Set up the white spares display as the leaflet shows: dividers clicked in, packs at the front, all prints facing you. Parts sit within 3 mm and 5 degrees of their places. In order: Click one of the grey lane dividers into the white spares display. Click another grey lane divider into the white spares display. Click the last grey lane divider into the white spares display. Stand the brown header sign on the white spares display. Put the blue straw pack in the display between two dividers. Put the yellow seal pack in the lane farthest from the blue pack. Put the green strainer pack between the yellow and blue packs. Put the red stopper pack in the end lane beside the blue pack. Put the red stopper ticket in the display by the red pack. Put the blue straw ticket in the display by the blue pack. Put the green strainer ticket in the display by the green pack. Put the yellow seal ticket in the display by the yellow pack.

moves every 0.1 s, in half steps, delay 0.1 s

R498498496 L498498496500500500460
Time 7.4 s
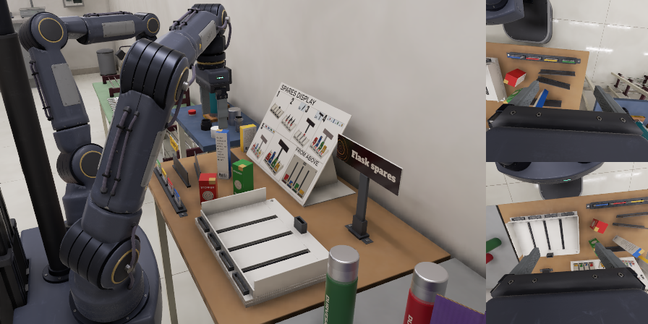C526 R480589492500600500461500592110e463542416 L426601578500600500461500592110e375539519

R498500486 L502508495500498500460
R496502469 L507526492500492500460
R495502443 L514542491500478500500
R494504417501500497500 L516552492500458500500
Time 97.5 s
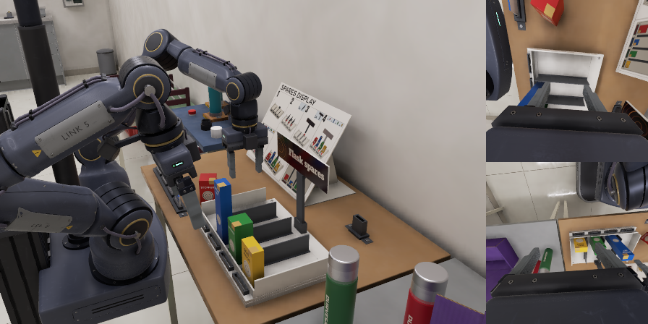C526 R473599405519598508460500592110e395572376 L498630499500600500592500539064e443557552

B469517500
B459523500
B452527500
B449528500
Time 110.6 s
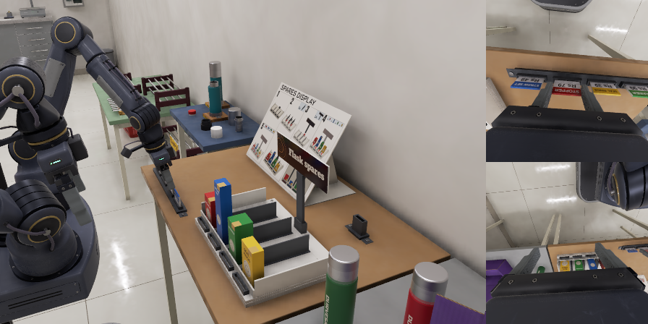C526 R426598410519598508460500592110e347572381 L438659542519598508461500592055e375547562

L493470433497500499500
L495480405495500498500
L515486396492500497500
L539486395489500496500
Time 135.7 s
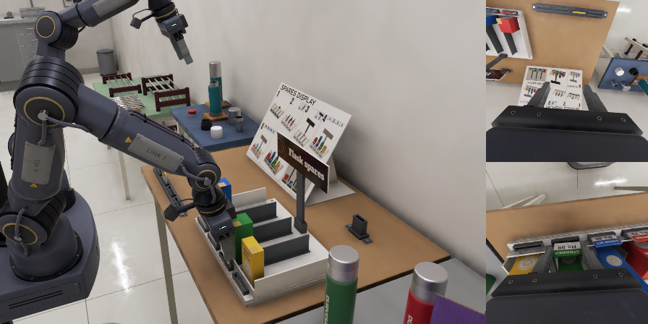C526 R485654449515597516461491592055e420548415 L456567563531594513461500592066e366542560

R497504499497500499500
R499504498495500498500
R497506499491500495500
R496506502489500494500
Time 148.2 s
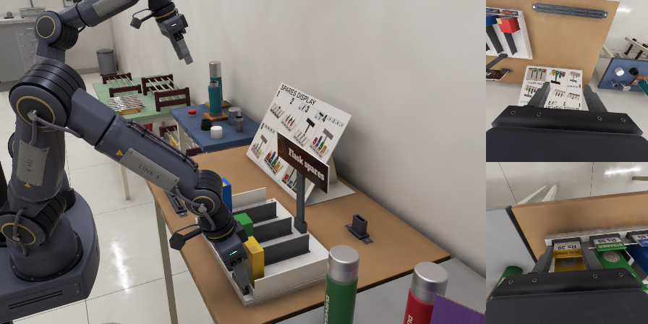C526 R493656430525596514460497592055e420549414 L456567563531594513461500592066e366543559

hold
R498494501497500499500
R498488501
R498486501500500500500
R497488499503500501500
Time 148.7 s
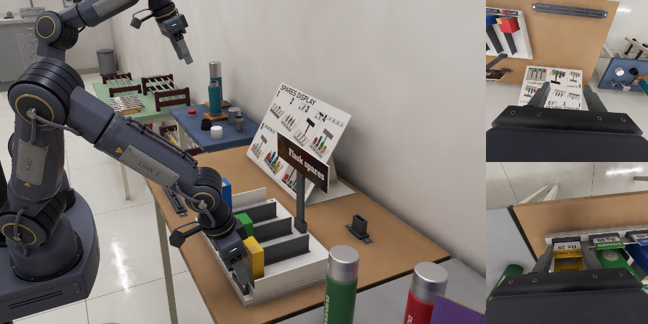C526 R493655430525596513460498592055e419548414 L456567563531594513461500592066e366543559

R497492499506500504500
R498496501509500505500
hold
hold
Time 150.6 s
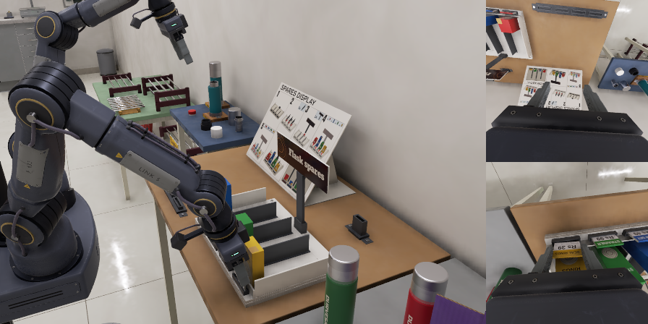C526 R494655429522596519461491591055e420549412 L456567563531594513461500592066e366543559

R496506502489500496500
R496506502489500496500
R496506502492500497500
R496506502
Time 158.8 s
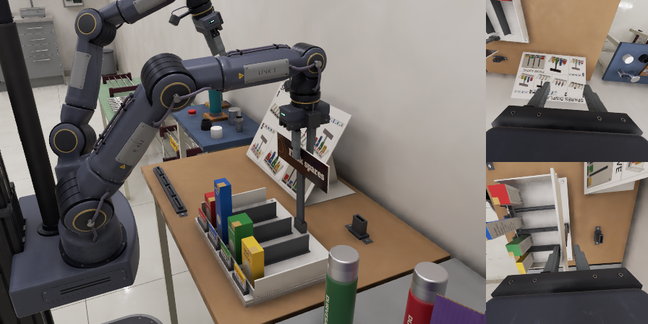C526 R534611482500600500592500540026e461554451 L481567573531594513461501592066e391543570

R497502499 L498500501
R497498499499500498496
hold
R498498501500500500496
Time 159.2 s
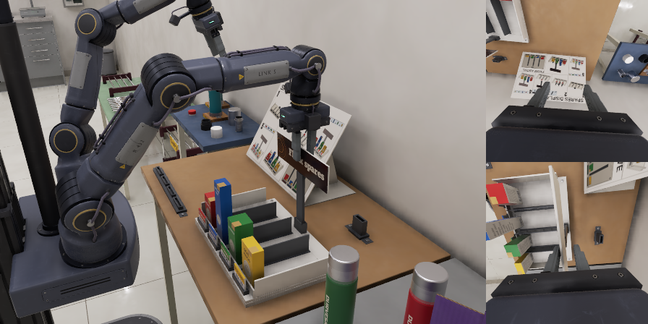C526 R534612482501600500592499540026e461554451 L481567573531594513461501592066e391543570

R497500499500500500496
R497498499500500500496
hold
R498498501500500500496
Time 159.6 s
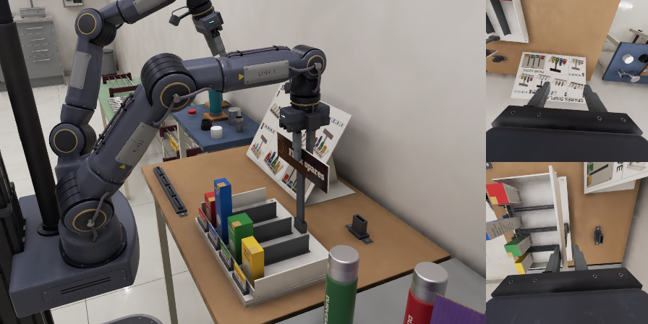C526 R534612482500600500592500539022e461554451 L481567573531594513461501592066e391543570

R498500501500500500496
hold
R497498499500500500496
hold
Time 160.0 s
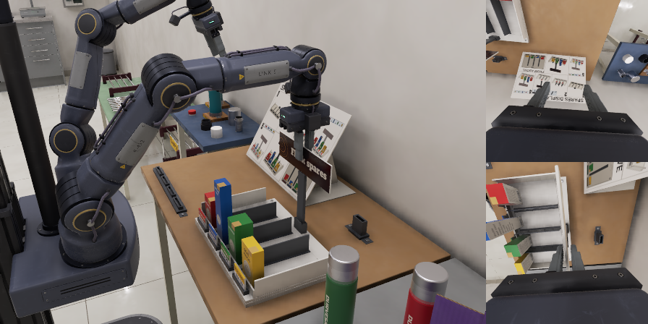C526 R534612482500600500592500539010e462555451 L481567573531594513461501592066e391543570

R497498499500500500497
hold
R497498499500500500497
hold
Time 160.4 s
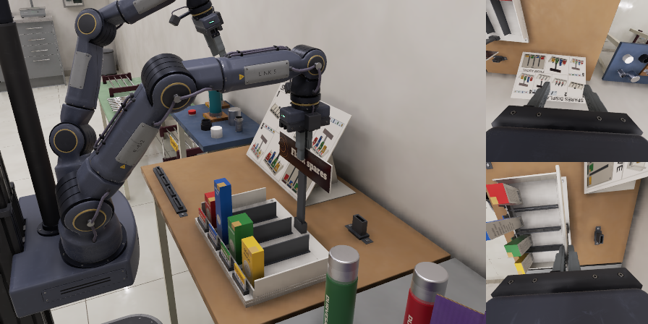C526 R534612482500600500592500539004e462555451 L481567573531594513461501592066e391543570

hold
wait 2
R496498500499500498505
hold
hold
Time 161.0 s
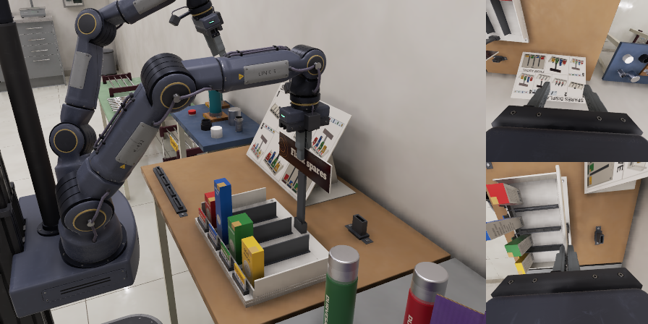C526 R534612482500600500592500539003e461554451 L481567573531594513461501592066e391543570

R497500499502500499500
hold
R498500501500500500522
hold
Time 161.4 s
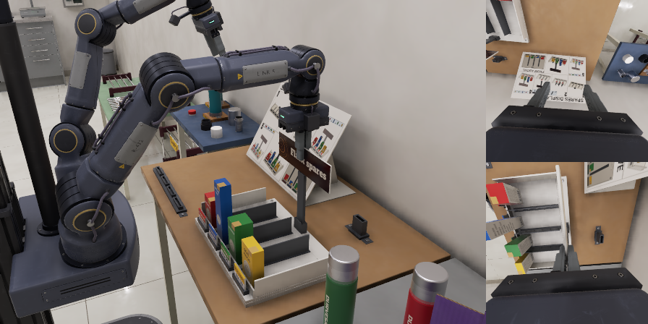C526 R533612482501600500592499539010e461554450 L481567573531594513461501592066e391543570

hold
hold
hold
hold
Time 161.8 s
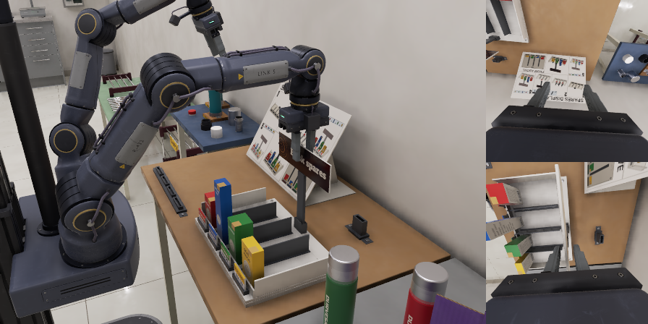C526 R534612482500600500592500539025e461554451 L481567573531594513461501592066e391543570

hold
hold
hold
hold
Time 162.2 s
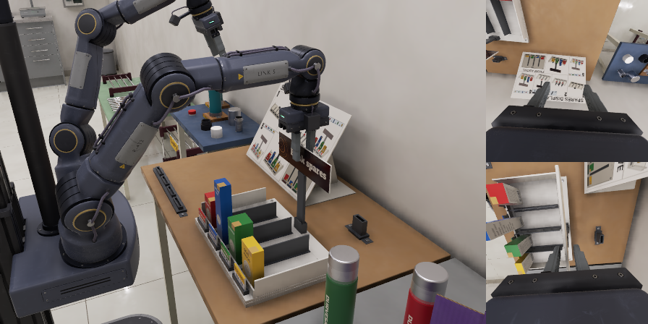C526 R534612482501600500592500539025e461554451 L481567573531594513461501592066e391543570

hold
hold
hold
hold
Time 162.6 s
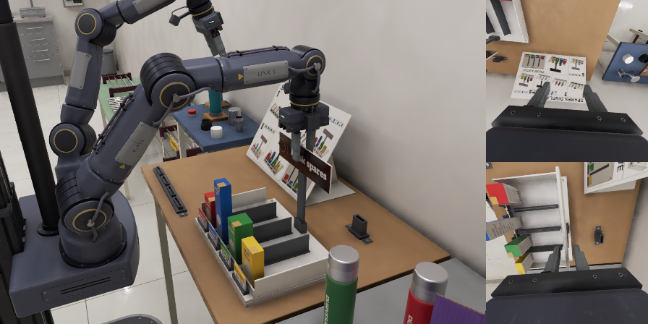C526 R534612482501600500592500539025e461554451 L481567573531594513461501592066e391543570

hold
hold
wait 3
R497480499
R497460499
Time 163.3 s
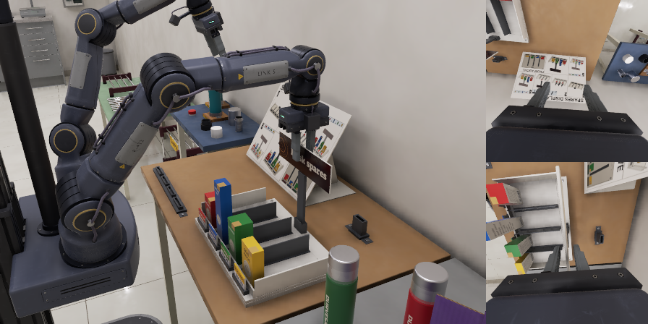C526 R534612482501600500592500539025e461554451 L481567573531594513461501592066e391543570

R495444498
R490442493
R471454476
R450472455500500500515
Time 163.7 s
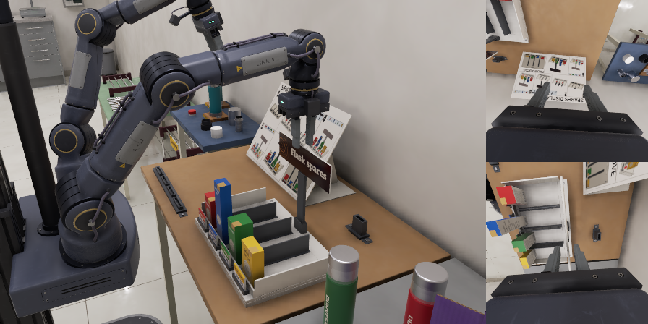C526 R533603482501600500592500539025e461554452 L481567573531594513461501592066e391543570

R431482433
R422488424
R420492425
R431496437501500502500
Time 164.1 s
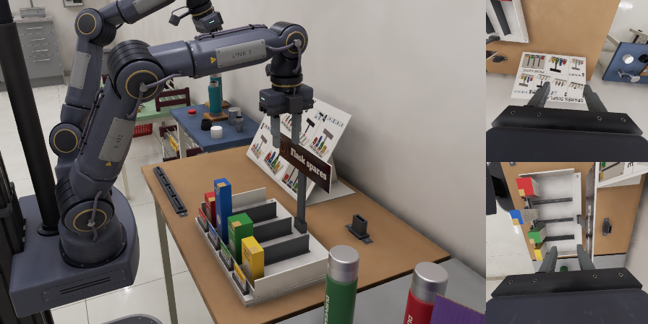C526 R520597469501600500592499539040e446545440 L481567573531594513461501592066e391543570

R450498455
R469496472
R488496488
hold
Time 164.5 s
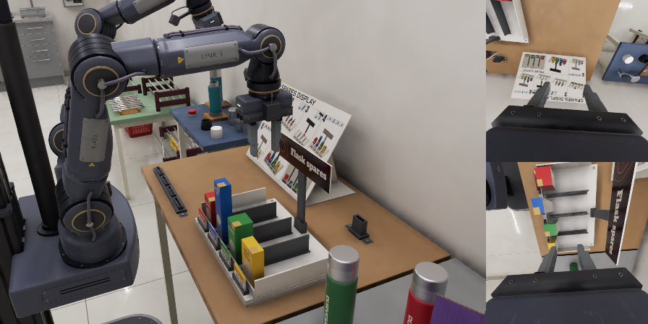C526 R509597458500600501592499539040e435542432 L481567573531594513461501592066e391543570

hold
hold
hold
hold
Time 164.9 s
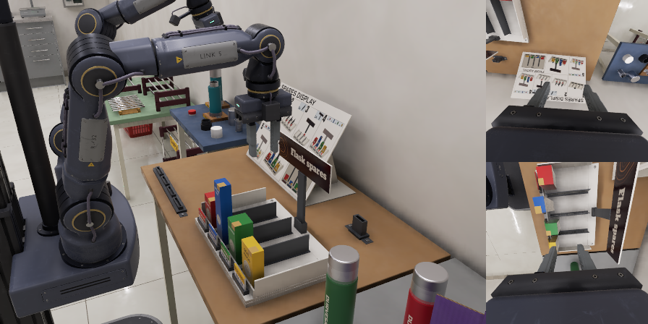C526 R509597458500600500592500539040e434542432 L481567573531594513461501592066e391543570

hold
hold
hold
hold
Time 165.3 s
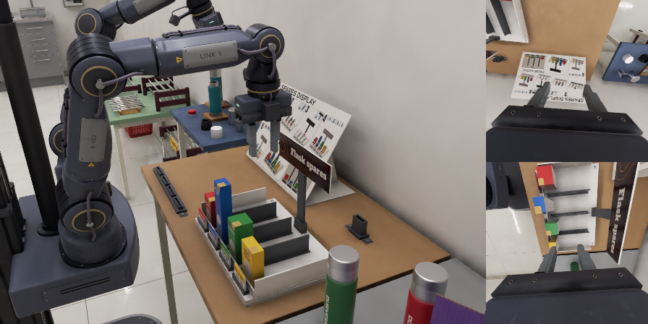C526 R509597458500600500592500539040e434542432 L481567573531594513461501592066e391543570

done
